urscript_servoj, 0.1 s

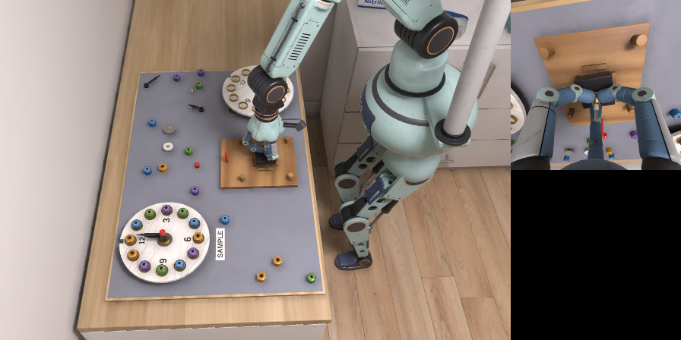R joints -24 32 114 -4 30 -25, 404 187 62, 0 0 -100, 60 80 0, 4, tips 0 -10 132, 9 5 132, -9 5 132. Torso joints 309. Base. Camera 469 1031 1126, -3 -59 -81, -100 4 0
servoj([-0.4231, 0.5542, 1.9894, -0.0779, 0.5153, -0.4381])
rq_move(247)
set_thumb([0.000, -0.010, 0.132])
set_index([0.009, 0.005, 0.132])
set_middle([-0.009, 0.005, 0.132])
set_torso([0.309])
set_base([0.000, 0.000, 0.0000])

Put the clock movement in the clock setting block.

servoj([-0.4238, 0.5594, 1.9927, -0.0791, 0.5070, -0.4012])
rq_move(255)
set_thumb([0.000, -0.004, 0.128])
set_index([0.000, 0.000, 0.125])
set_middle([0.000, 0.000, 0.125])
